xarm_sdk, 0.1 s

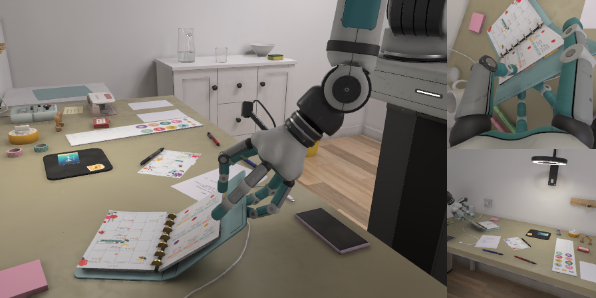R 514 72 110, 58 -29 -76, -68 34 -65, 37, tips 0 -25 142, 96 -31 142, 15 22 143, -16 23 143, -93 -30 143. Camera 774 603 418, -38 -85 -35, -91 41 1
arm.set_servo_cartesian([514.0, 71.9, 109.8, -139.4, 0.2, -116.8])
arm.set_gripper_position(200)
arm.move_thumb(0.0, -25.3, 142.2)
arm.move_index(95.6, -31.0, 142.2)
arm.move_middle(15.5, 22.0, 142.9)
arm.move_ring(-15.8, 22.6, 143.1)
arm.move_little(-92.7, -30.2, 143.3)

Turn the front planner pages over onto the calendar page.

arm.set_servo_cartesian([517.9, 70.3, 114.7, -140.9, 0.1, -116.8])
arm.set_gripper_position(191)
arm.move_thumb(0.0, -24.3, 142.2)
arm.move_index(92.1, -29.8, 144.7)
arm.move_middle(14.5, 20.0, 142.9)
arm.move_ring(-14.8, 20.6, 143.1)
arm.move_little(-87.4, -28.7, 145.2)
